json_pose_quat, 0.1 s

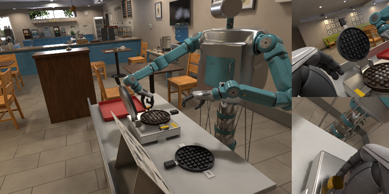R 468 -288 109, 0 0 -100, -78 62 0, 14, tips 16 27 124, 16 67 125, 7 45 63. L 442 69 220, 12 -58 -81, -81 42 -42, 56, tips 15 -11 125, 21 -82 126, 4 -83 125. Base. Camera 1176 737 652, -52 -77 -35, -81 58 -6
{"right": {"position": [0.468, -0.288, 0.109], "rotation": [0.000, -0.435, 0.900, -0.001], "gripper": 0.014, "thumb": [0.016, 0.027, 0.124], "index": [0.016, 0.067, 0.125], "middle": [0.007, 0.045, 0.063]}, "left": {"position": [0.442, 0.069, 0.220], "rotation": [0.090, 0.450, -0.838, 0.296], "gripper": 0.056, "thumb": [0.015, -0.011, 0.125], "index": [0.021, -0.082, 0.126], "middle": [0.004, -0.083, 0.125]}, "base": [0.000, 0.000, 0.000]}

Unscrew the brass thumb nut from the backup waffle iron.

{"right": {"position": [0.468, -0.288, 0.108], "rotation": [0.000, -0.240, 0.971, 0.000], "gripper": 0.015, "thumb": [0.017, 0.025, 0.124], "index": [0.015, 0.069, 0.125], "middle": [0.007, 0.044, 0.063]}, "left": {"position": [0.442, 0.069, 0.219], "index": [0.021, -0.083, 0.126]}}
